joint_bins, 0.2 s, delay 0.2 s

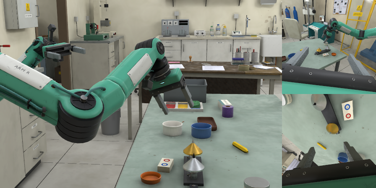R joints 52 44 -41 92 -136 88 172, 721 -362 206, 46 -9 -88, -52 78 -35, 80. L joints 23 24 -7 117 -84 67 -45, 549 114 349, 24 -97 -7, -97 -24 -9, 110. Torso joints 691. Camera 9 -1286 509, 51 83 -22, 85 -53 -1

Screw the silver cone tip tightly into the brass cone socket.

127 129 129 130 128 126 128 185 128 128 128 128 128 128 128 255 128
